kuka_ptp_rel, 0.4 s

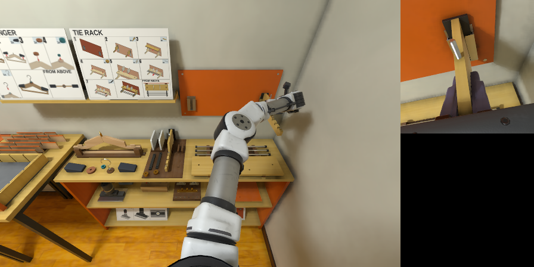R joints 9 101 108 49 -59 -59 106, 996 -369 313, 81 0 -58, 0 -100 0, 12. Torso joints 684. Base. Head 0 39. Camera 256 0 731, 78 0 -63, 0 -100 0

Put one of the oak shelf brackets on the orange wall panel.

PTP_REL {A1 0.05, A2 -0.48, A3 0.07, A4 -0.26, A5 0.32, A6 0.26, A7 -0.14}
GRIP(37.9)
